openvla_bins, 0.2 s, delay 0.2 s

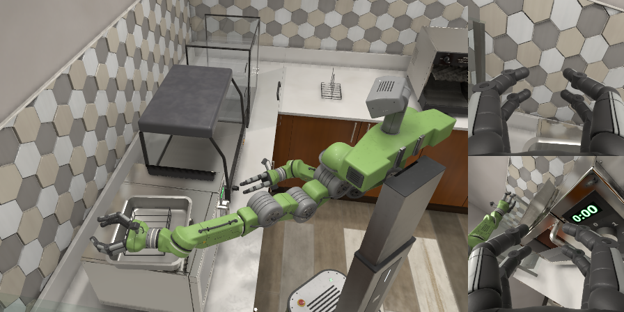R 55 130 1565, -88 29 -37, -31 25 92, 46, tips 18 -31 146, 18 31 147, -18 31 147, -18 -31 147. L -405 229 1113, -99 -11 4, 11 -80 59, 46, tips 19 31 146, 18 -31 146, -18 -31 146, -18 31 147. Camera 2323, 0 -76 -65

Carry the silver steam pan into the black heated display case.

120 128 114 157 133 123 93 128 128 128 128 128 128 128 128 128 128 128 128 143 140 140 118 151 112 94 128 128 128 128 128 128 128 128 128 128 128 128
